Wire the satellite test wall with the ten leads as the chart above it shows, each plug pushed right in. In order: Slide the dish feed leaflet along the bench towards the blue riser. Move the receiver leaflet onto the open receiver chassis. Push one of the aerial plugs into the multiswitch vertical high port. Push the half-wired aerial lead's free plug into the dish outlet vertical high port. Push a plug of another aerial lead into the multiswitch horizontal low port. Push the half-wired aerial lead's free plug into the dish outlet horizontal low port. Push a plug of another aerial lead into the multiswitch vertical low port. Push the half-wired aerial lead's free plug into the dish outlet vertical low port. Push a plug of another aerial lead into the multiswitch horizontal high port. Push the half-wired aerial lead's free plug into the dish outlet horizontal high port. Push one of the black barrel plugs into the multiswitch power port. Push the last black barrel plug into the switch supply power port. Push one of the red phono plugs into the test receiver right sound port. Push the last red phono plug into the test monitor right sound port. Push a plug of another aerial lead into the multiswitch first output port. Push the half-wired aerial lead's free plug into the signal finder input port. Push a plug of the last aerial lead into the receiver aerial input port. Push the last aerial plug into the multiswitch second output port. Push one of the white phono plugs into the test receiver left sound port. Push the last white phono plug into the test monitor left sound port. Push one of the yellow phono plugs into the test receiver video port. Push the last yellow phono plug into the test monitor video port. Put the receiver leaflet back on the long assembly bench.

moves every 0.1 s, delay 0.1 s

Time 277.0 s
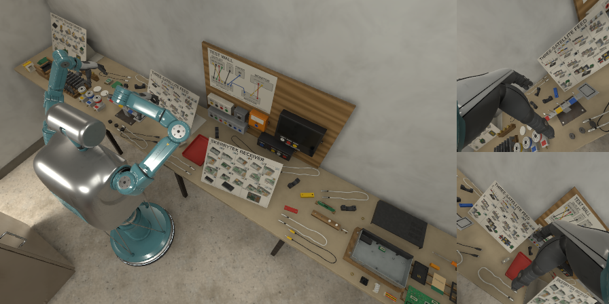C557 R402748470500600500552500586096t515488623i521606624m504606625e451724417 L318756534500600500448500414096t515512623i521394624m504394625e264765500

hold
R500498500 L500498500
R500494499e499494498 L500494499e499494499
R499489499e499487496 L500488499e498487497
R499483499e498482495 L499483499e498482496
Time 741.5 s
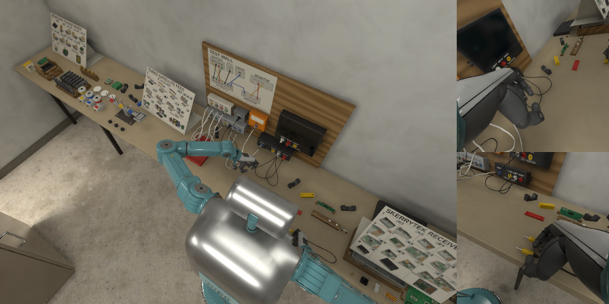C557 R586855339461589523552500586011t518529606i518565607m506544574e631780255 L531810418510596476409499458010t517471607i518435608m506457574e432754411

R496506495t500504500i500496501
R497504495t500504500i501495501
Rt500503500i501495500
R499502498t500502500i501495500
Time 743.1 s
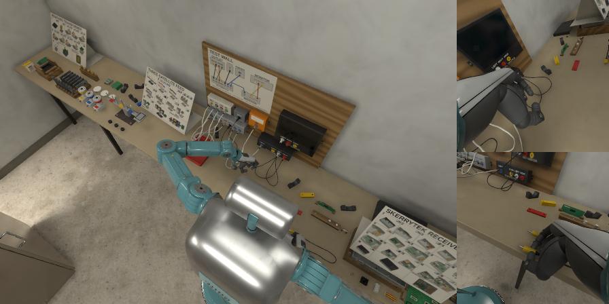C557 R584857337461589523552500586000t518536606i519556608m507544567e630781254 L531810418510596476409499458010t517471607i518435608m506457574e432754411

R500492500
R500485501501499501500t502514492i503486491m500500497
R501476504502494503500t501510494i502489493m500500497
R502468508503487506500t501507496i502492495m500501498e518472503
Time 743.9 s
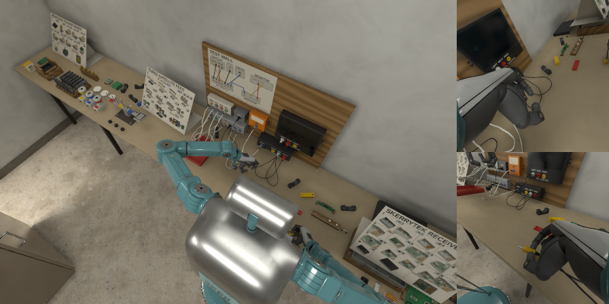C557 R585839341446582516529501596000t518535606i520556608m507545563e638768256 L531810418510596476409499458010t517471607i518435608m506457574e433754411

R501476509501488507500t501513493i501487492e513476517
R501478508500491505500t501514492e511478516
R499479507499493504500t501510495i502490494m500500499e510478517
R498479507498493503500t501508496i501492495e510474522
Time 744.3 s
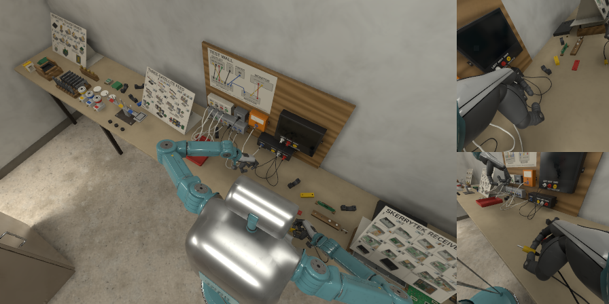C557 R585829345436577508513501599000t518535606i520556608m507545563e644757262 L531811418510596476409499459010t517471607i518435608m506457574e433754411

R497479507498492503500e510468528
R498480507498493502500e508464530
R501481507498495501500t501509495i501491495m500500501e505470522 Le500499499
R500481506498496501500t501508496i501492495e501486507
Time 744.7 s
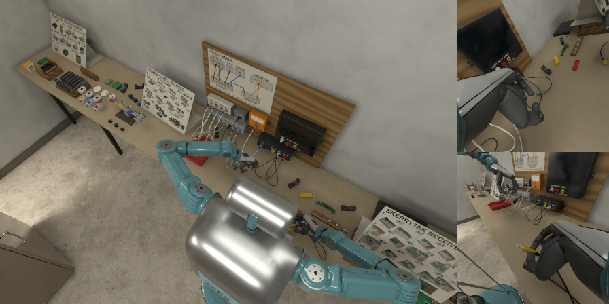C557 R584820347433575499503504600000t518535606i519556608m507545562e648745273 L531810418510596476409499458010t517471607i518435608m506457574e432754411

R498481505498496501500e500498495
R497480505498496501500e499502495
R497480505497496501500e500501496
R498476506498495502500
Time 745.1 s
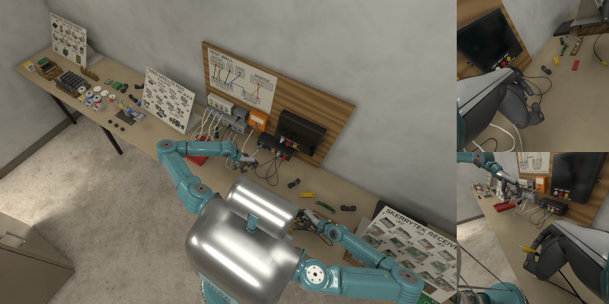C557 R583811349433574493497507600000t518535606i519556608m507545563e648741273 L531810418510596476409499458010t517471607i518435608m506457574e433754411

R500461509498495503500
R501445511498496505500
R502438509500498506500
R504437507501501507500t501510495i502490494
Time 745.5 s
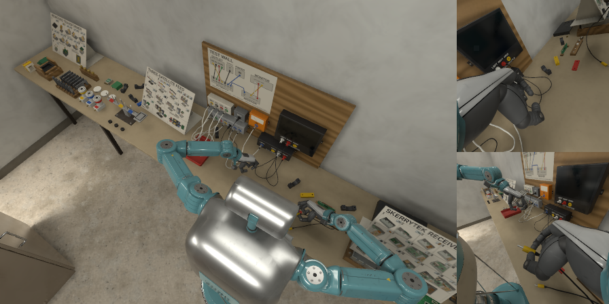C557 R583792353430570487491510599000t518535606i519556608m507545563e648739272 L531810418510596476409499458010t517471607i518435608m506457574e433754411

R505436507501504506500t501512494i502489493e498484489
R505436507501506505500t501514492i502487491e496481490
R504437507500509503500t502516491i502485490e496479491
R503438507498512501500t502518489i502484488
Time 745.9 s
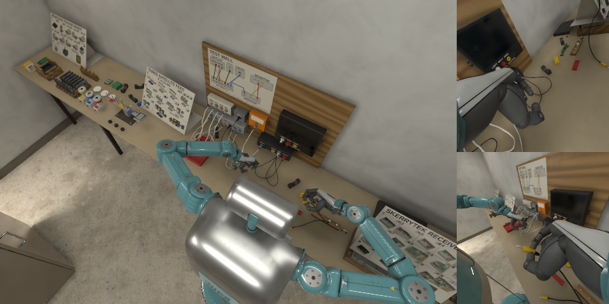C557 R585765356424565493497507600000t518535606i520556608m507545563e647732267 L531811418510596476409499458010t517471607i518435608m506457574e433754411

R504442506497514499500i503483488
R505449505497514498500
R507461502497514498500
R508472499498514499500
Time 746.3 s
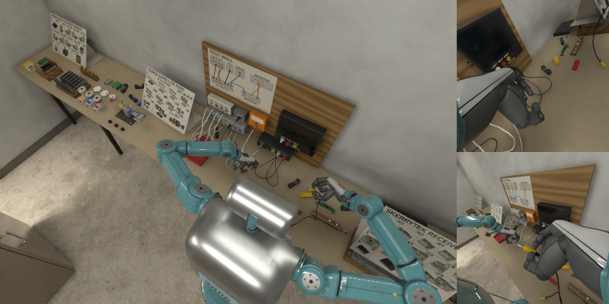C557 R587739359426567507520512597000t518535606i519556608m507545563e644721265 L531810418510596476409499458010t517471607i518435608m506457574e433754411

R510481497498514499500e494490489
R511485496498514498500t502516490i503485489
R511487496497513498500t502512493i503488492m500500499
R510487496497513499500t501508496i501492495
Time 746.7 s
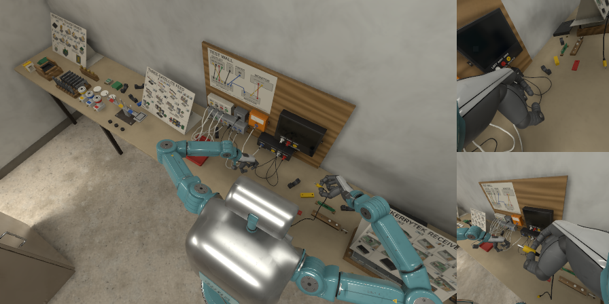C557 R592733358430568519538514592000t518535606i519556608m507545563e643718261 L531810418510596476409499459010t517471607i518435608m506457574e433754411

R511487496497513499500
R511487495497513499500
R511487495497514498500
R510487496498514498500
